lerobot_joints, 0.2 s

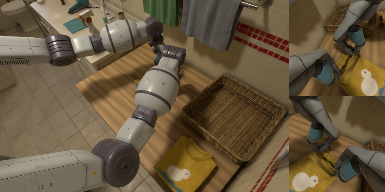R joints 59 10 -38 66 33 -84 29, 808 -22 74, -36 11 -93, 93 7 -36, 0, tips 21 53 151, 28 70 154, 6 65 152. L joints 66 10 -36 48 46 -82 -17, 839 96 72, -38 11 -92, -72 59 37, 0, tips 22 -54 151, 29 -70 155, 6 -66 153. Torso joints 550. Base. Camera 404 -467 771, 30 53 -79, 82 -57 -7
{"right_j1.pos": 58.6, "right_j2.pos": 10.0, "right_j3.pos": -38.0, "right_j4.pos": 65.9, "right_j5.pos": 32.5, "right_j6.pos": -83.8, "right_j7.pos": 29.0, "right_grip.pos": 0, "right_thumb_x.pos": 21.4, "right_thumb_y.pos": 52.7, "right_thumb_z.pos": 150.8, "right_index_x.pos": 28.2, "right_index_y.pos": 69.9, "right_index_z.pos": 154.1, "right_middle_x.pos": 6.0, "right_middle_y.pos": 65.3, "right_middle_z.pos": 152.3, "left_j1.pos": 66.1, "left_j2.pos": 10.1, "left_j3.pos": -35.9, "left_j4.pos": 48.0, "left_j5.pos": 46.3, "left_j6.pos": -82.0, "left_j7.pos": -17.1, "left_grip.pos": 0, "left_thumb_x.pos": 21.9, "left_thumb_y.pos": -53.6, "left_thumb_z.pos": 151.3, "left_index_x.pos": 28.8, "left_index_y.pos": -70.0, "left_index_z.pos": 154.7, "left_middle_x.pos": 6.4, "left_middle_y.pos": -65.9, "left_middle_z.pos": 153.2, "t1.pos": 550.1, "forward.pos": 0.0, "left.pos": 0.0, "turn_left.pos": 0.0}

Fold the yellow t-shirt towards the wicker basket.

{"right_j1.pos": 59.6, "right_j2.pos": 9.2, "right_j3.pos": -37.5, "right_j4.pos": 61.6, "right_j5.pos": 33.4, "right_j6.pos": -81.9, "right_j7.pos": 27.0, "right_grip.pos": 0, "right_thumb_x.pos": 25.4, "right_thumb_y.pos": 78.7, "right_thumb_z.pos": 138.7, "right_index_x.pos": 28.7, "right_index_y.pos": 49.2, "right_index_z.pos": 145.2, "right_middle_x.pos": 6.6, "right_middle_y.pos": 59.3, "right_middle_z.pos": 149.7, "left_j1.pos": 68.6, "left_j2.pos": 7.6, "left_j3.pos": -36.3, "left_j4.pos": 40.6, "left_j5.pos": 46.0, "left_j6.pos": -79.9, "left_j7.pos": -19.5, "left_grip.pos": 0, "left_thumb_x.pos": 25.0, "left_thumb_y.pos": -80.3, "left_thumb_z.pos": 138.9, "left_index_x.pos": 28.8, "left_index_y.pos": -47.3, "left_index_z.pos": 144.8, "left_middle_x.pos": 6.6, "left_middle_y.pos": -58.3, "left_middle_z.pos": 149.5, "t1.pos": 550.1, "forward.pos": -0.1, "left.pos": 0.1, "turn_left.pos": 0.0}
